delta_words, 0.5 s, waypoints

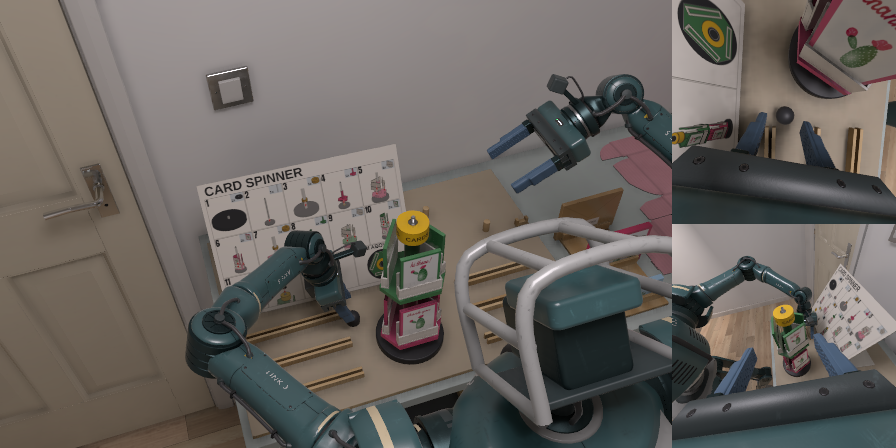R 239 775 846, -84 48 -25, -29 0 96, 80. L -48 1135 841, 32 94 4, 11 1 -99, 47. Base. Camera 1202, -4 73 69, 100 6 0

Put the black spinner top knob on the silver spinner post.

L right 2 down 10 near 1 tipaway 0 close 7
